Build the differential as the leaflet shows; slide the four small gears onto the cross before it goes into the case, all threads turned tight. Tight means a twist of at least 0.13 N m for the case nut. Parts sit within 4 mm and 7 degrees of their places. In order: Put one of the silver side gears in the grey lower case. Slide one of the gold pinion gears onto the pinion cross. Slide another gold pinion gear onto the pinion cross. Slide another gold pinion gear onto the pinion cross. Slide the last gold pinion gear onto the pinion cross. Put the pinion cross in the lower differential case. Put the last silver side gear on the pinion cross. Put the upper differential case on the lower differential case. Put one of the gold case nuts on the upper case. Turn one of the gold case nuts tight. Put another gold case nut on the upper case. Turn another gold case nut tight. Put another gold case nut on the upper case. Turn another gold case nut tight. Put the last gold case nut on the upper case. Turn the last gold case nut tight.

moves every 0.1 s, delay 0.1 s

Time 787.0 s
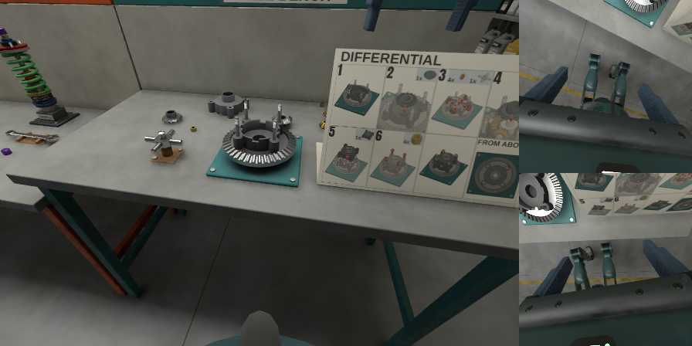C540 R556513346500600500600500500110e581481279 L479499322500600500600500500110e438469265

hold
B502501496
B509503486
B518505473
B527507460
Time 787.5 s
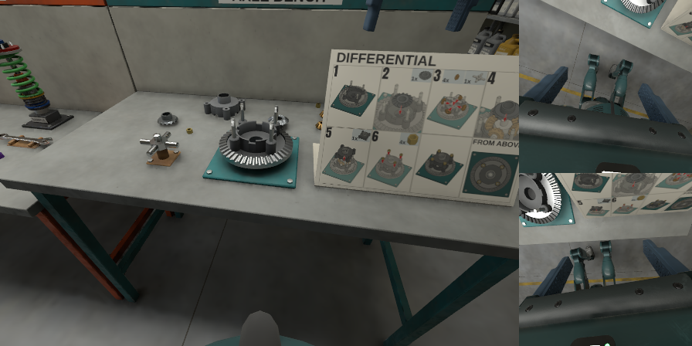C539 R556513346500600500600500500110e581481279 L479499322500600500600500500110e438469265

B535509449
B540510440
B545511433
B547511429
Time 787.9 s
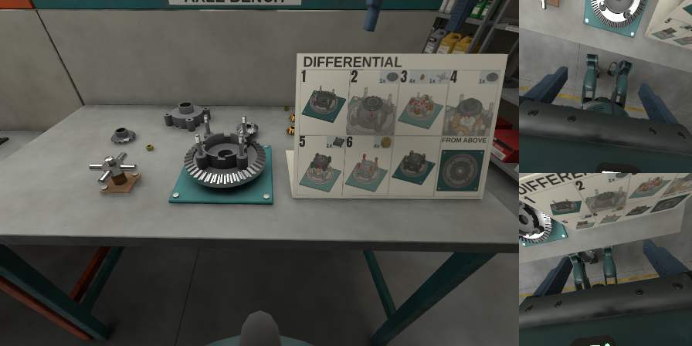C540 R556513346500600500600500500110e581481279 L479499322500600500600500500110e438469265

B548511428
B547511429
B545510432
B541510438
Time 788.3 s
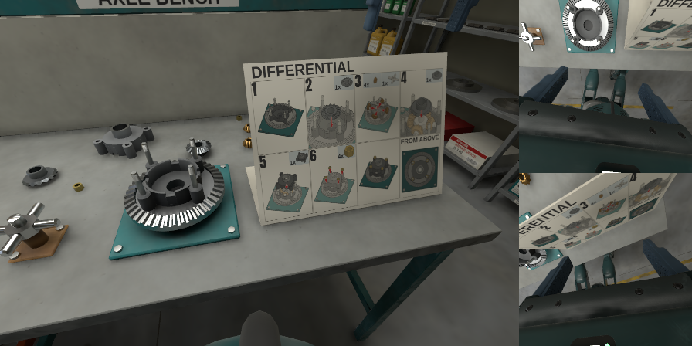C540 R556513346500600500600500500110e581481279 L479499322500600500600500500110e438469264

B535509447
B528507457
B520505469
B511503483
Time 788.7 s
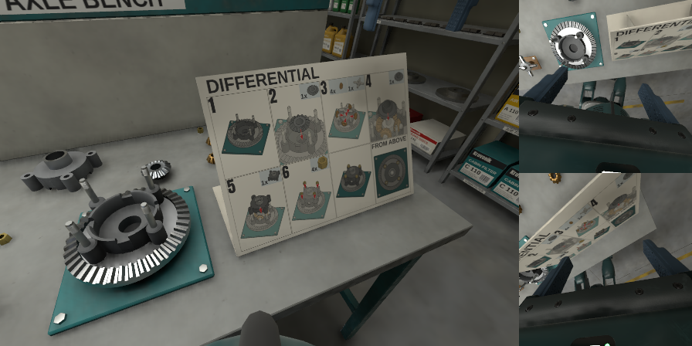C540 R556513346499600500600501500110e581481278 L479499322500600500600500500110e438469264

hold
hold
hold
hold
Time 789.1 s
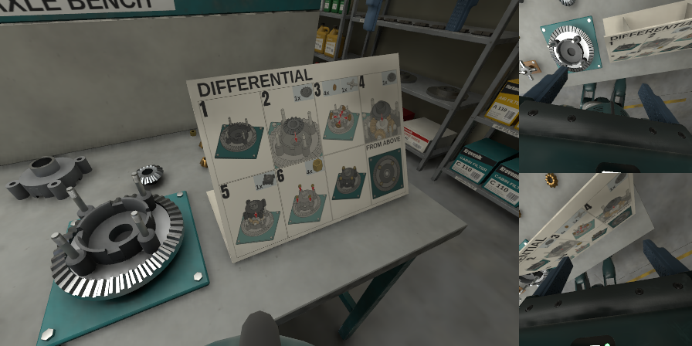C540 R556513346500600500600500500110e581481279 L479499322500600500600500500110e438469265

hold
hold
L495506504500499500470e493503504
L488513509500497500500e484506509
L478523516500494500500e473512516
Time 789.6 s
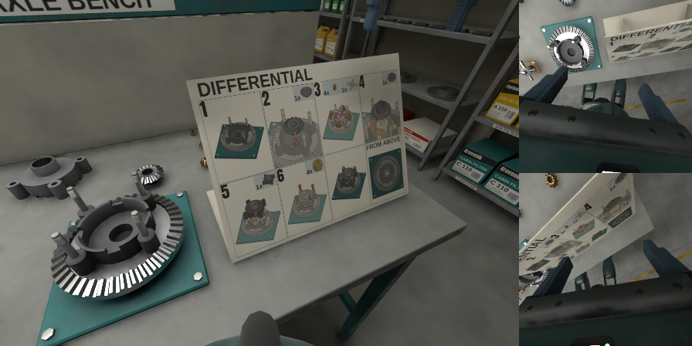C540 R556513346500600500600500500110e581481279 L478501324500600500600500501105e434470267

L471531522500492500500e466518521
L467537525500491500500e464523523
L468538525500491500500
L470540523500491500500
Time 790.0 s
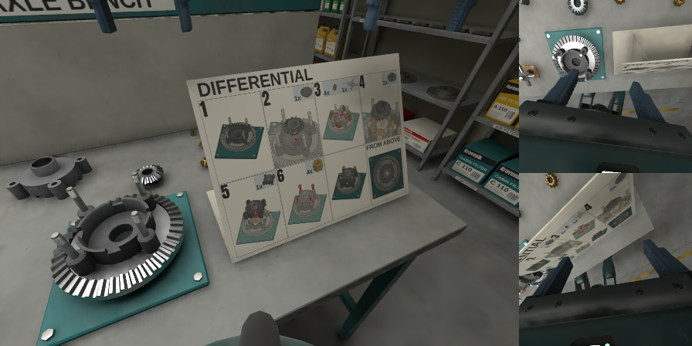C540 R556513346500600500600500500110e581481279 L467513332500600500599500512080e423477274

L472543520500492500500e475521513
L474547519500493500500e474525515
L477549517500494500500e477526514
L480550515500494500500e480527513
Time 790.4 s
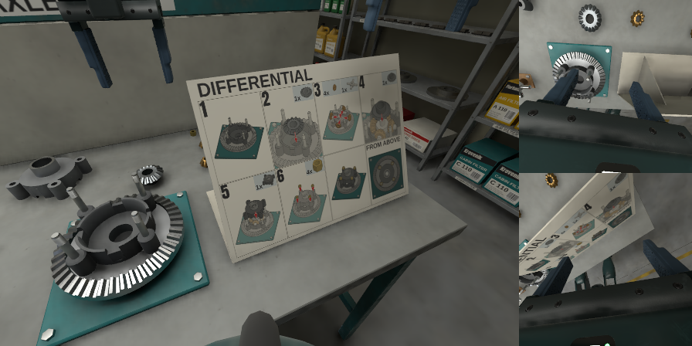C540 R556513346500600500600500500110e581481279 L453535342500600500597500525080e410490281

L480550515500494500500e481529513
L480551515501494501500e485527512
L480552515501495501500e485530511
L480551515500495500500
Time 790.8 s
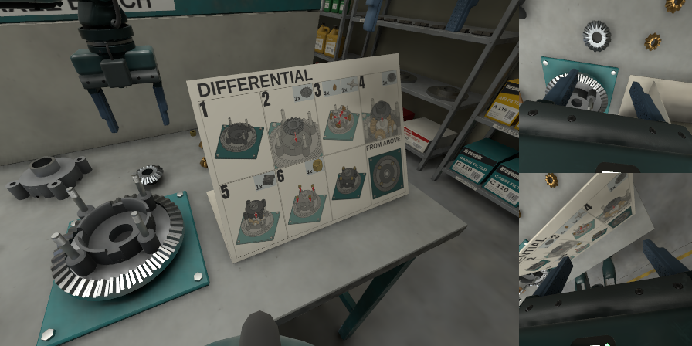C540 R556513346500600500600500500110e581481279 L444558349500600500594500534080e402503287

L480549515500494500500
L486543510500496500500
L493534505
L497518502
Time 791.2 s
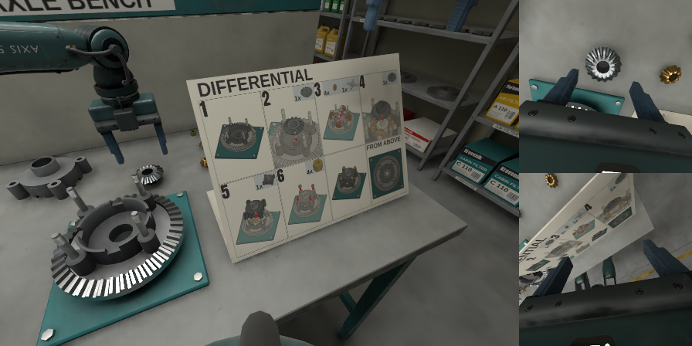C540 R556513346500600500600500500110e581481279 L437578354500600499592500540080e400512290

L499505500
hold
hold
L500507500500492500500
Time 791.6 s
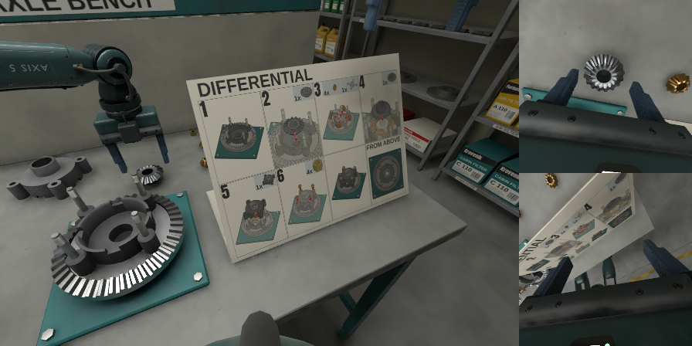C540 R556513346500600500600500500110e581481279 L436581355500600500592500540080e399513291

L499514499501486500500
L499516498500490500500
L500513499500497500500
L500508500
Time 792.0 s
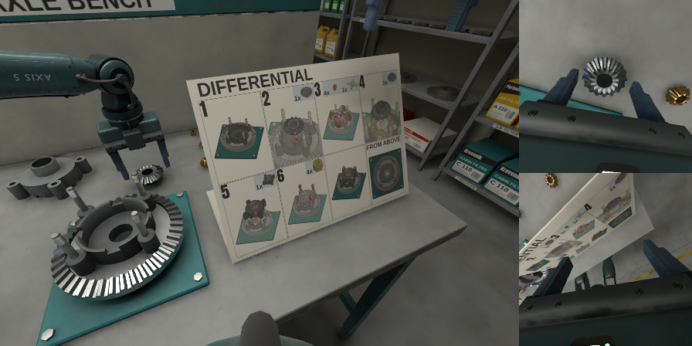C540 R556513346500600500600500500110e581481279 L436587354500600500585500552080e399515291

L500502500
hold
L500499500500500500460
L500500500500500500460
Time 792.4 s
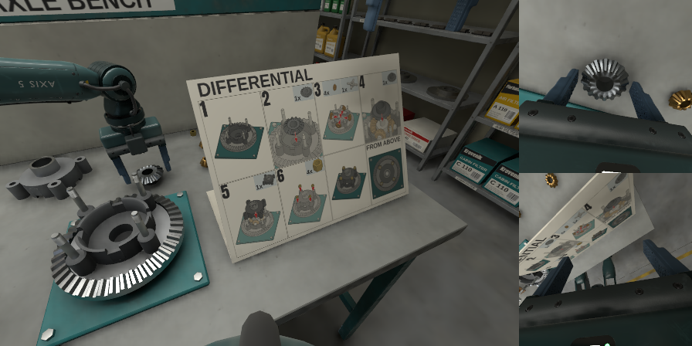C540 R556513346500600500600500500110e581481279 L436588354500600500585500552076e399515291

L500500500500500500460
L500500500500500500460
L500500500500500500490
L500500500500500500490
L500500500500500500490
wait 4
L500487500
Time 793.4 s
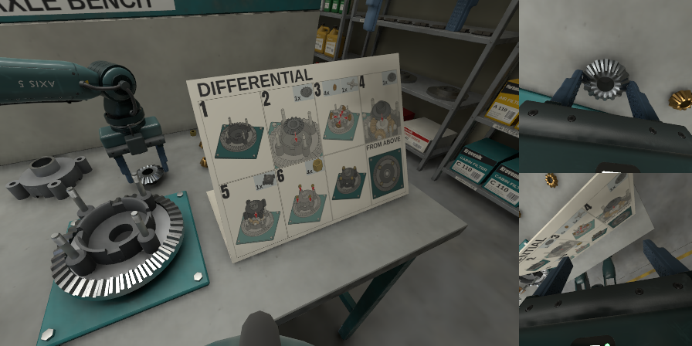C540 R556513346500600500600500500110e581481279 L436588354500600500585500552068e399515291

L501473498
L503459489500501500500
L505450478500502500500
L506446473500502500500
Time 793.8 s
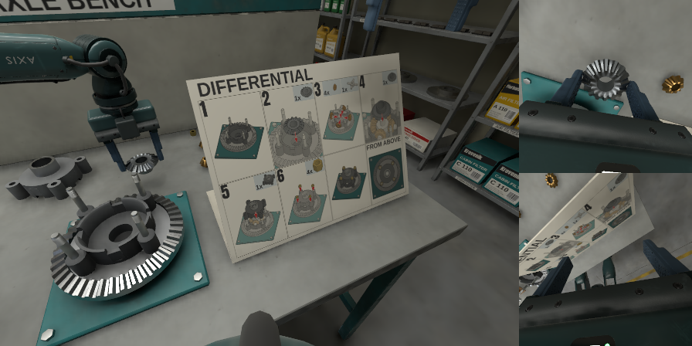C540 R556513346500600500600500500110e581481279 L437572349500600500586500551068e397509286

L506446470500502500500
L507448468500503500500e493480478
L507453464499503500500e494481477
L509472454499504500500e488489475
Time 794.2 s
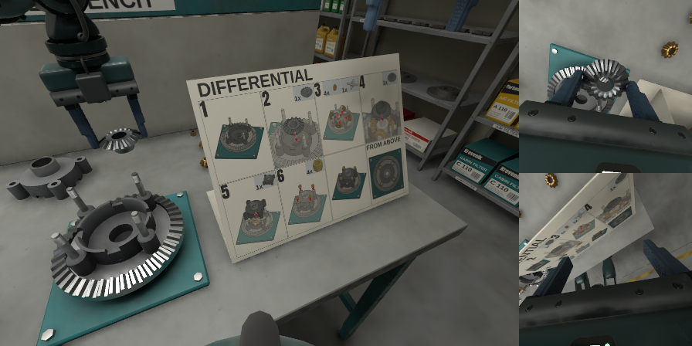C540 R556513346500600500600500500110e581481279 L440550335500600501588500547068e393500276

L511491445500505500500e482498473
L512501442500505500500e481503474
L512505445499505500500e484504478
L508514463e489506487
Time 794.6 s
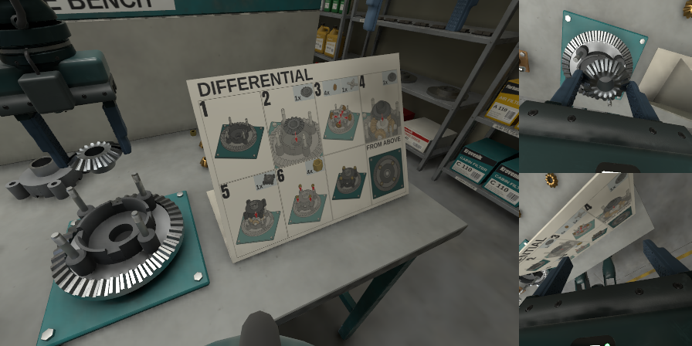C540 R556513346500600500600500500110e581481279 L444548314500600501591500541068e387500267

L503521484499501499500e493508496
L501515495
hold
L501500500
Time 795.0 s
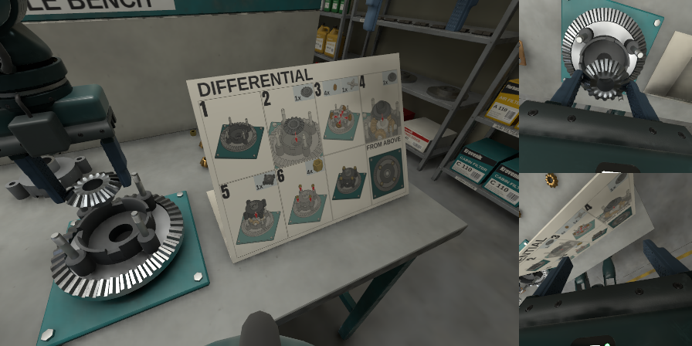C540 R556513346500600500600500500110e581481279 L445554306500600500592500540068e383503264

hold
L500500500
L499506500
L499515500
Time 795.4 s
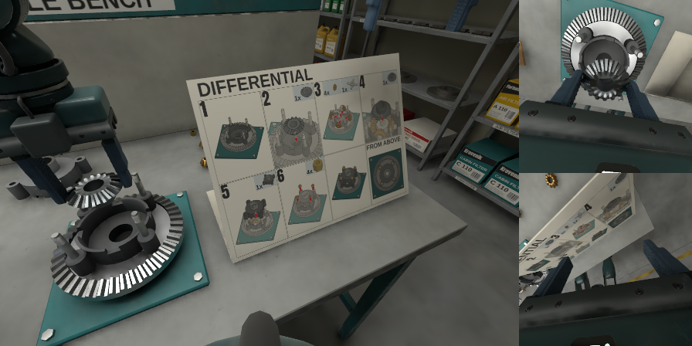C540 R556513346500600500600500500110e581481279 L445556307500600500592500539068e383503264

L499525500
L499531499
L499530499e498507503
L499525499
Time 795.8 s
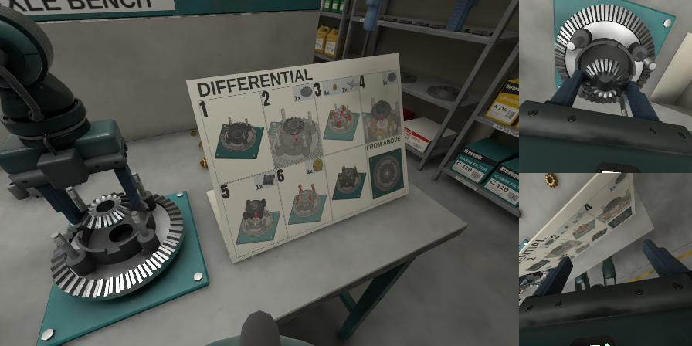C540 R556513346500600500600500500110e581481279 L445569306500600500592500540068e382508266

L500520500
L500517500
L500513500
L500509500
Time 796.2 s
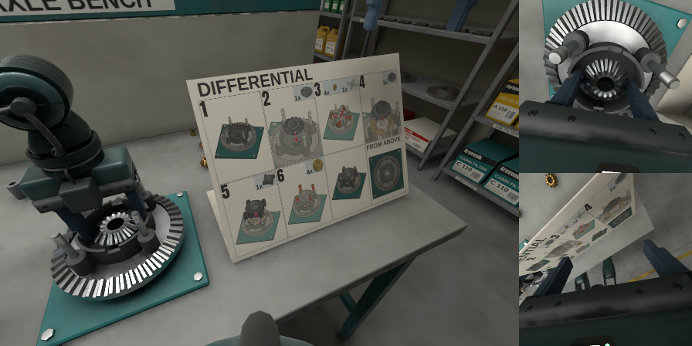C540 R556513346500600500600500500110e581481279 L445577306500600500592500540068e381510267

L500505500e500505503
Le500504502
hold
hold
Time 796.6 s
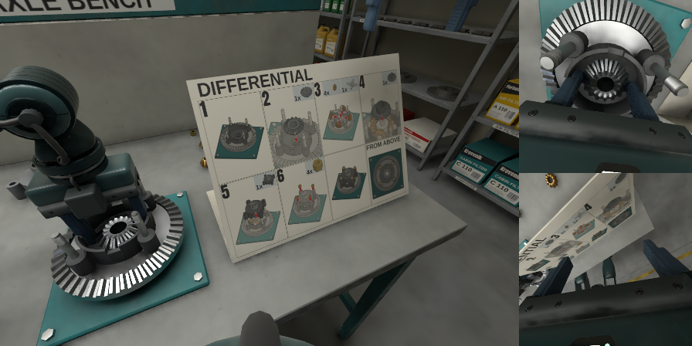C540 R556513346500600500600500500110e581481279 L445578306500600500592500540068e381511268

L500501500500500500510
L500501500500500500505
hold
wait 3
L501491500
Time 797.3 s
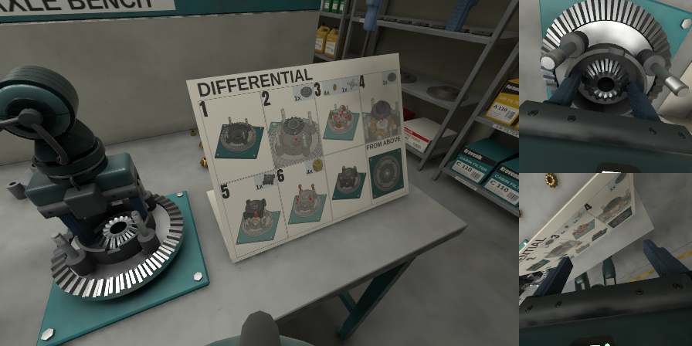C540 R556513346500600500600500500110e581481279 L445578306500600500592500540071e381511268

L501479500
L501463501
L501452502
L502450506501498499500e506481493
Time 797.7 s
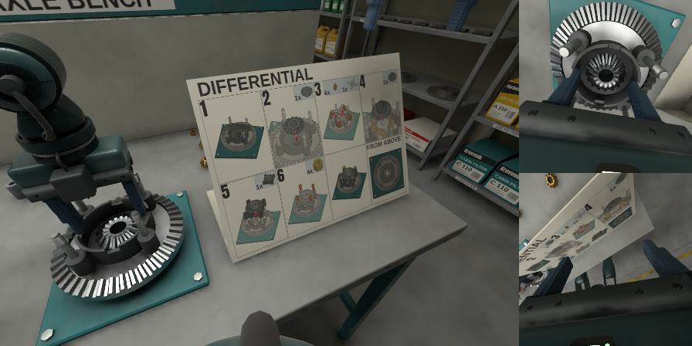C540 R556513346500600500600500500110e581481279 L445564307500600500592500539073e382508266

L504458512500495500485
L511469529500489500500
L517480546500483500500
L520488556500479500500e539482533
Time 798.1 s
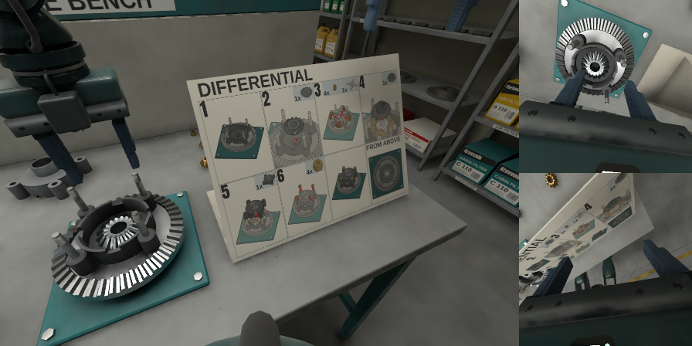C540 R556513346500600500600500500110e581481279 L449550319500600500584500554058e391499272

L521490558500478500500e543485533
L521491557501479500500e544491533
L520496556501479501500e545498533
L519511553501480501500e542507533
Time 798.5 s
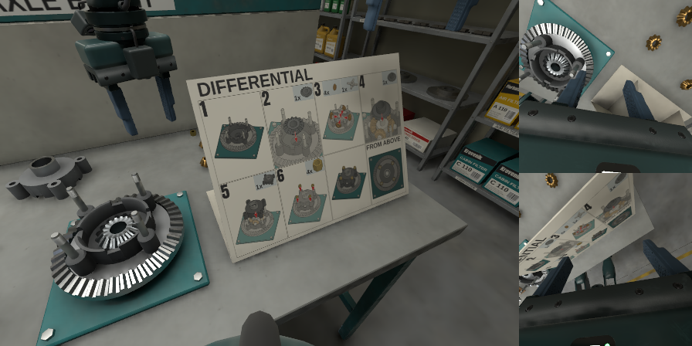C540 R556513346500600500600500500110e581481279 L459546344500600500563501578058e410495287

L517528547501483500500e536516531
L513542539501486500500e528522527
L511551533501488500500e523527524
L510554530501489500500e522530523
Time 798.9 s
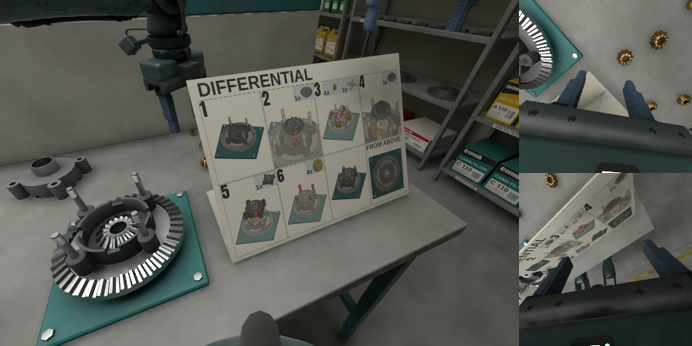C540 R556513346500600500600500500110e581481279 L465562362500600499544501590058e424504299

L509554528500489500500e523532521
L506549520500492500500
L503539511501496500500
L501522504
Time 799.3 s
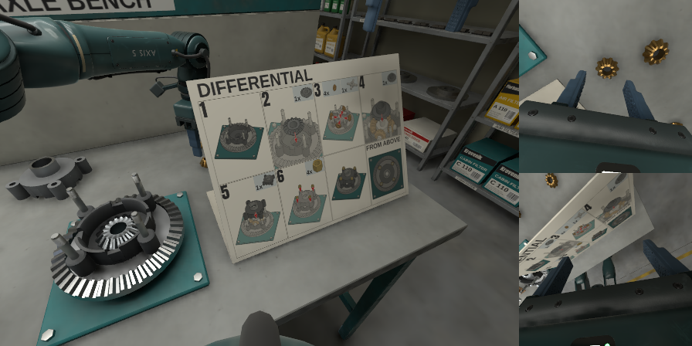C540 R556513346500600500600500500110e581481279 L468583371500600499533501595058e432517306

L500507501
hold
hold
L499510499
L499518499
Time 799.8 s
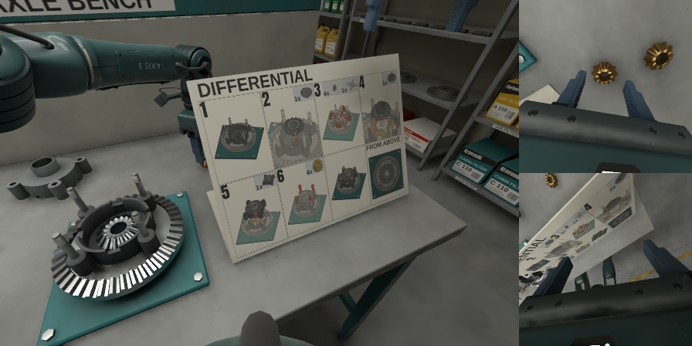C540 R556513346500600500600500500110e581481279 L468585371500600500533500595058e431518307

L499519499
L500515500
L500509500
hold
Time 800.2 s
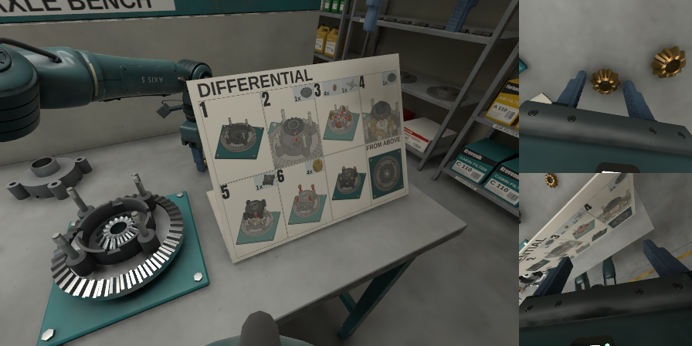C540 R556513346500600500600500500110e581481279 L468592371500600500532500595058e431521308

hold
L500501500500500501460
L500501500500500501460
L500501500500500500460
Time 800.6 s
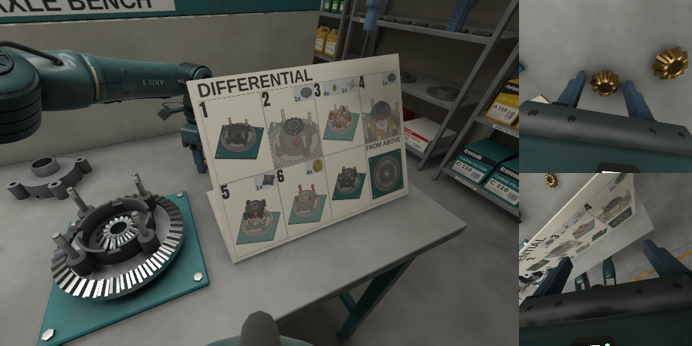C540 R556513346500600500600500500110e581481279 L468592371500600500532500595051e431521308

L500501499499500500460
L500501499499500500490
L500501499500500500490
L500501499500500500490
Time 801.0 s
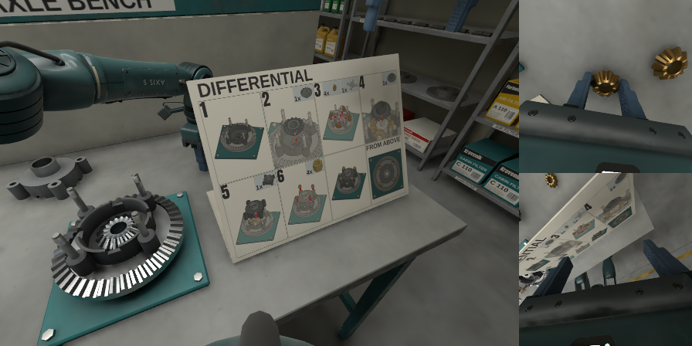C540 R556513346500600500600500500110e581481279 L468592371500600500532500595042e431521308

hold
hold
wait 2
R494503494497506500460e500502502 L499489500
R485507487493513501460e502505504 L498477498
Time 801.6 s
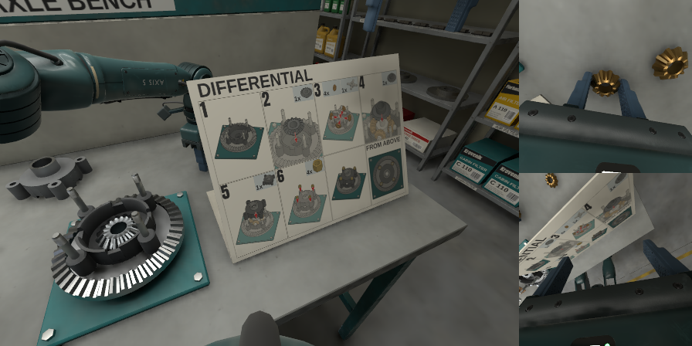C540 R555514345500600498600500496104e581481279 L468591370500600500532500595041e431520307

R474513476488523502460e504506506 L492463493
R464517468484533504467 L484455487
R456519463483538507500 L478451482
R453519462483540510500e517503494 L477452480e476471479
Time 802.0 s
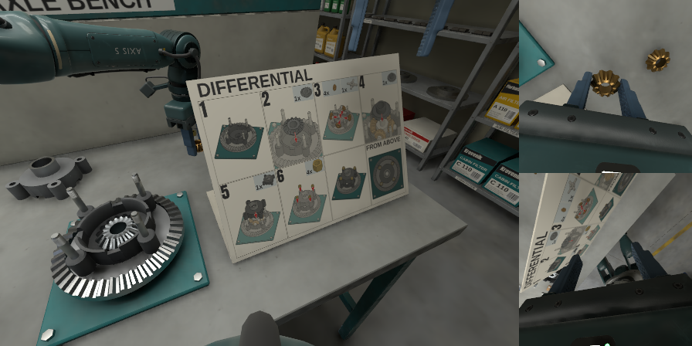C540 R540521332488597479588501453068e583483280 L462573365500600501532500595041e423509301

R453519464484540513500e526507492 L478452479e479473477
R453519465486540515500e532510489 L478452478500501500500e478476476
R452517467489539517500e537513486 L482456474503505499500e473479472
R456515471492536517500e533510484 L489462470506509497500e469482468
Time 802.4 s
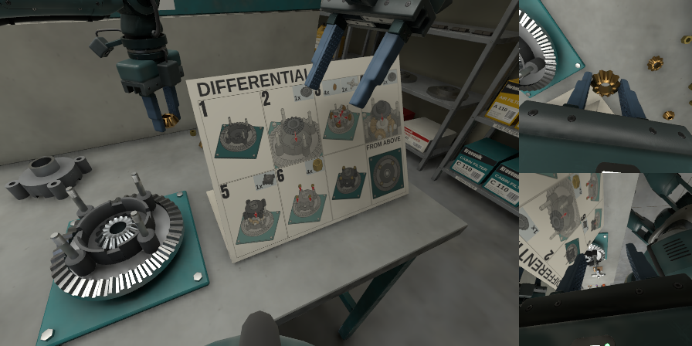C540 R519529317454586477546500411062e596486275 L453552355501600503536497593041e412498290

R467511479494528514500e523505484 L498468465510514495500
R479507487497518510500e513501487 L506472460513518493500
R490504494499509505500 L512476455515522490500
L517478453515525487500
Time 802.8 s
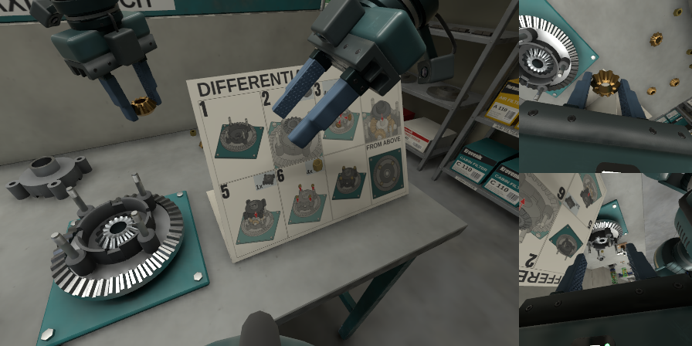C540 R509532310437577488518499402062e602487271 L453540340511598518554479581041e399494277

L522481455514525486500
L527484457513524485500e472520475
L535490464511523484500e482517485
L543496472508522485500e492512498
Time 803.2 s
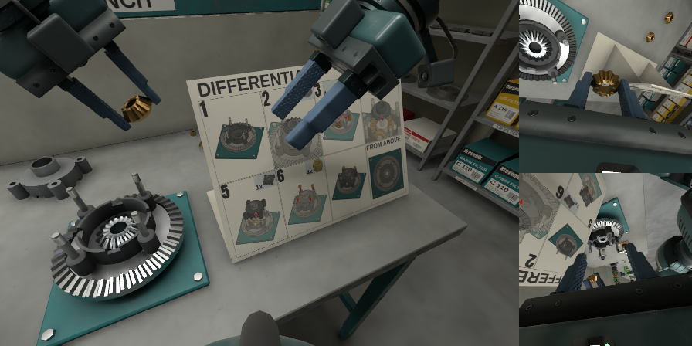C540 R509533310437577489517500401062e603487270 L466532319544585529572447546041e382504262

L551503479506520485500e501507509
L556507484505519485500e507503518
L559509487505518485500
L557511490504516487500
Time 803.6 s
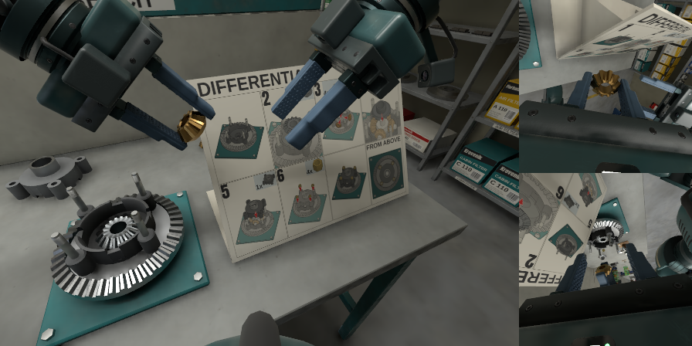C540 R509532310437577489517500401062e603487270 L489535310568571520568429519041e384505268

L544514495502511491500
L530514500500505495500
L515509502e510496510
hold
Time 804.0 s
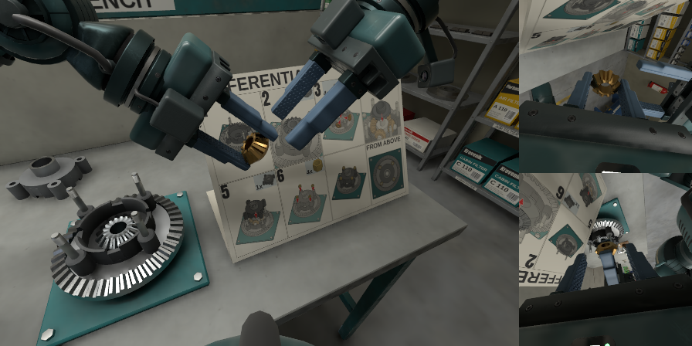C540 R509533310437577489517500401062e603487270 L503540309575564513563424511041e391505277

hold
hold
R496505501
R492510500501499500500
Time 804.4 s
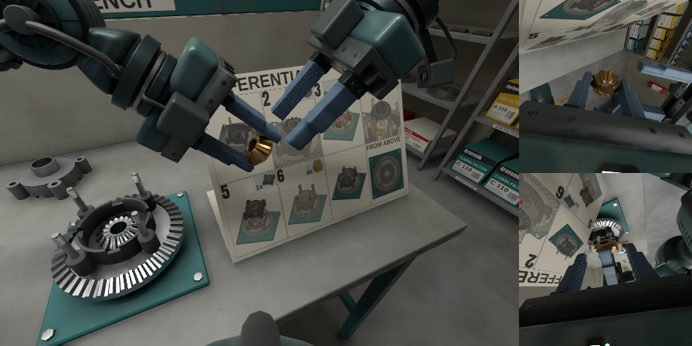C540 R508533310437577489517500401062e602487271 L503540309575564513563423511041e391505277

R488515499
R485518498
R486517498
R489513498
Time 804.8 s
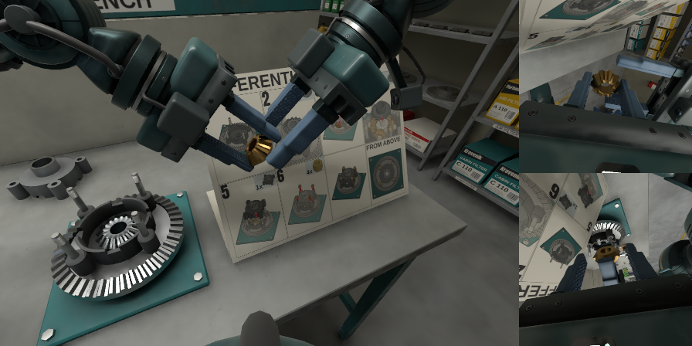C540 R502541309437577489518500402062e599487274 L503540309575564513563423511041e391505277

R494507499
hold
hold
R501500500500500501460
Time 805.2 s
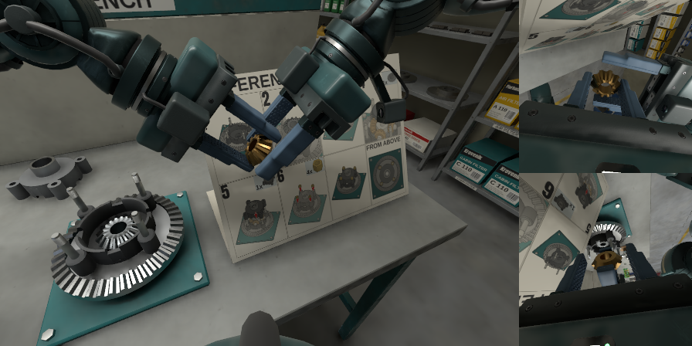C540 R500542309437577489518501402062e598488276 L503540309575564513563423511041e391505277

R500500500500500501460 L500500500
R500500500500500500460
R500500500500500499460
R500500500500501500490
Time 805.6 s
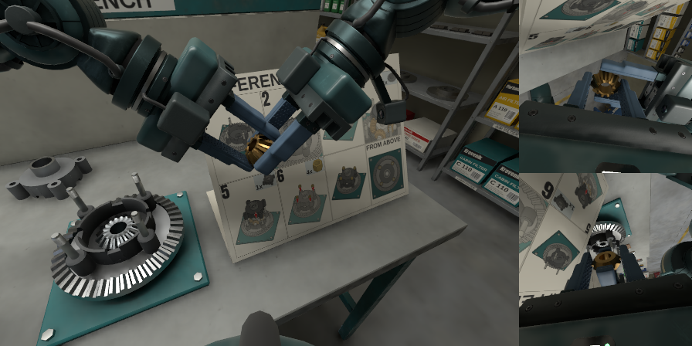C540 R501543309437577489518500402042e598488276 L503540309575564514563423511041e391505277

R500500500500501500490
R500499501500500500490
hold
hold
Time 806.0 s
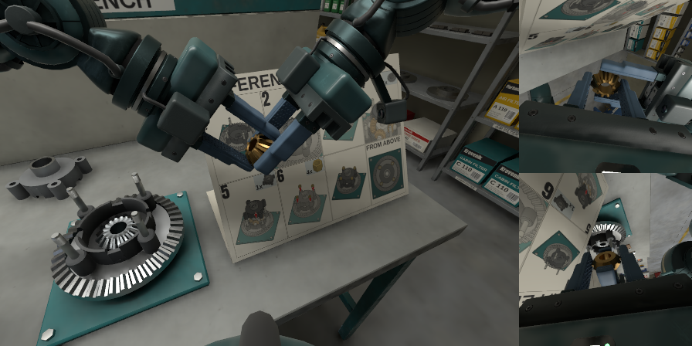C540 R501543309437577489518500402042e598488276 L503540309575564514563423511041e391505277

R500500500
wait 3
L501500499500500500516
hold
L500500500
hold
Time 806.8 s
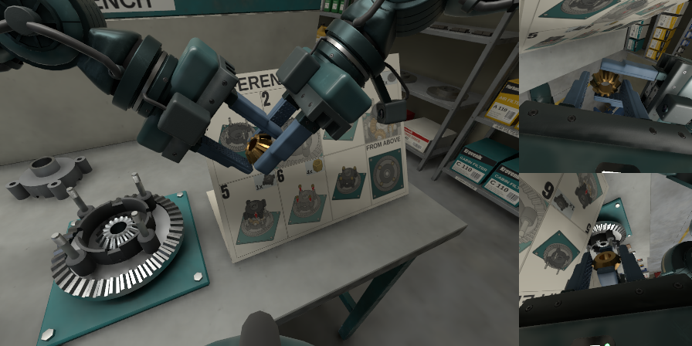C540 R501543309437576489518500402042e598488276 L504540309575564514563423511057e391505277

hold
hold
R510507502500503499500 L493494499
R520513505500508498500 L483488498
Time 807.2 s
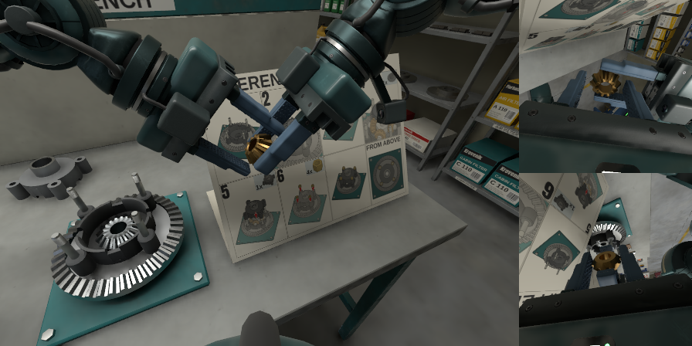C540 R502544310437577490516500401042e599488275 L502539309575564513563423511057e390505276

R523509507500522495500e514496478 L471486500501500502500
R523503509500537491500e509487470 L460489503501501504500
R524499508499544490500e501482469 L451498509502502507500
R524498508497544490500e494482475 L446509515502502510500
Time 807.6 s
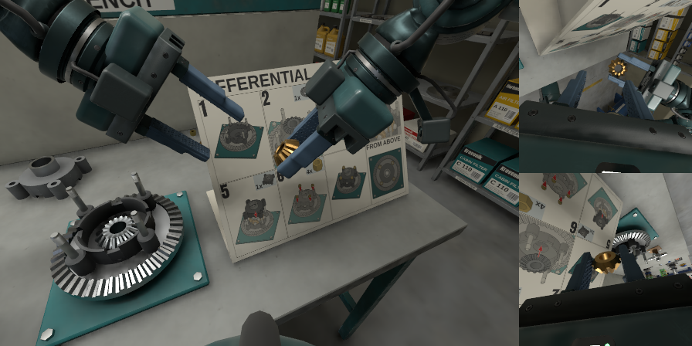C540 R511546313445582514477500403042e603486267 L488535310573567514566426510057e383510270

R525499508494545491500e490485484 L444515520502502512500
R526499506492546492500e490490493 L445516523503502512500
R526499504491547493500e492495503 L453518529504502513500
R526498503491546494500e494502512 L464521536504502514500
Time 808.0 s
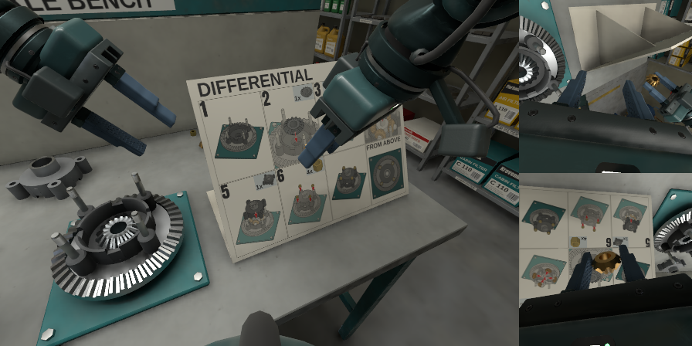C540 R524546316478591534415500447042e600479260 L462542321559579516580440504057e376517263

R526498503490546496500e498508519 L475523546504501515500
R525499502489547498500e501512523 L484526553505501515500
R523499501489546500500e502513521 L493528555506501515500
R523499499490546502500e501508511 L499529555506500515500
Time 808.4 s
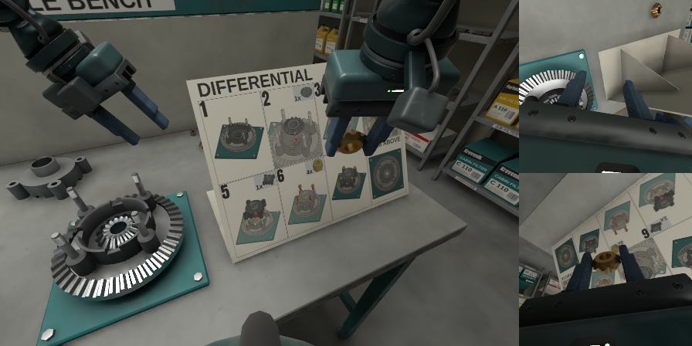C540 R534545317502596527400500506042e599482266 L455551339544588519590455499057e381515271

R522498499490546504500e503505505 L505530555506500515500
R521498499491546506500e507507503 L509531554506500515500
R519498500492545507500e511509501 L512532553507499515500
R518498501493543508500e515513500 L513532554507499514500
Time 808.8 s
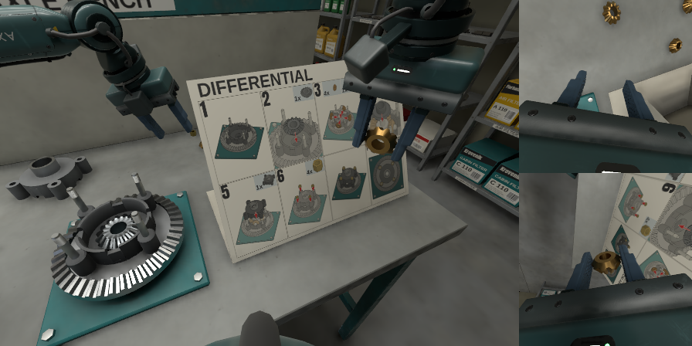C540 R544544316506600506435500576042e603487270 L457566366521594528598480496057e400513291

R513498501496532506500e513510498 L514531553507499513500
R508499500498522504500 L514532552507499513500
R503499500499511502500 L511530541506499510500
L507528528504500506500
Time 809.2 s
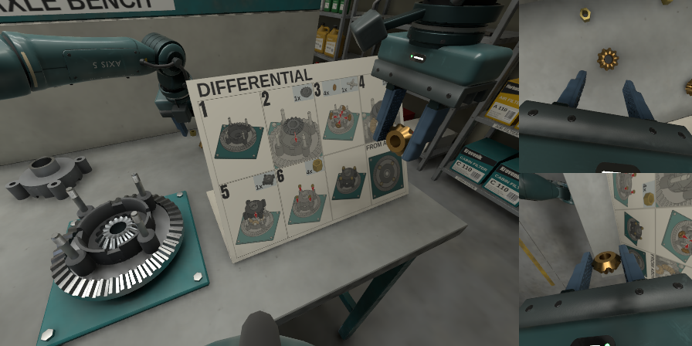C540 R549544317500600500466500594042e606490269 L462580387503593535600498496057e421519304

R500499500 L504518515503500502500
hold
L501500501
hold
